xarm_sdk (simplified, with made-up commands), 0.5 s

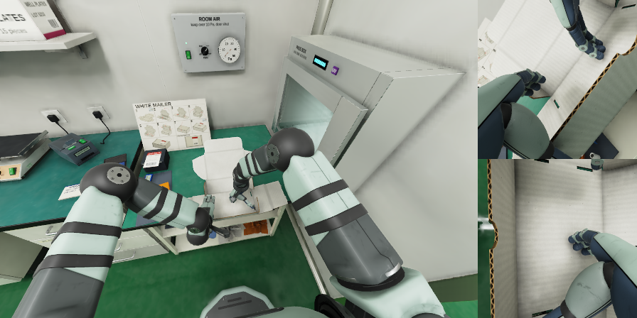R 478 -91 830, -42 -36 -83, 63 53 -56, 81, tips 13 -31 89, 17 109 91, 4 107 91, -11 111 88. L 459 49 831, 21 -3 -98, -97 13 -21, 81, tips 13 31 89, 18 -110 90, 3 -110 91, -10 -111 88. Base. Camera 130 -13 1492, 69 -12 -71, -17 -99 0
right.set_servo_cartesian([477.6, -90.6, 830.2, -146.0, 0.2, 130.3])
right.set_gripper_position(850)
right.move_thumb(12.8, -30.8, 89.0)
right.move_index(17.5, 109.0, 90.7)
right.move_middle(4.1, 107.2, 91.4)
right.move_ring(-10.7, 111.2, 87.8)
left.set_servo_cartesian([458.6, 49.0, 830.7, -167.8, 0.2, -97.9])
left.set_gripper_position(850)
left.move_thumb(13.0, 31.2, 88.6)
left.move_index(17.9, -110.0, 89.6)
left.move_middle(3.4, -110.2, 90.5)
left.move_ring(-10.4, -111.2, 87.7)
base.move(0.0, 0.0, 0.0)

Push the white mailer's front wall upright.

right.set_servo_cartesian([473.0, -93.8, 818.6, -145.9, 0.0, 130.4])
right.move_thumb(13.6, -31.3, 89.5)
right.move_index(17.5, 110.6, 88.7)
right.move_middle(0.9, 119.6, 88.0)
right.move_ring(-11.0, 111.1, 87.9)
left.set_servo_cartesian([495.8, 49.7, 852.9, -167.9, 0.1, -97.9])
left.move_thumb(12.0, 31.2, 88.6)
left.move_index(17.1, -110.6, 89.7)
left.move_ring(-10.2, -111.1, 87.4)
base.move(0.1, 0.1, 0.0)
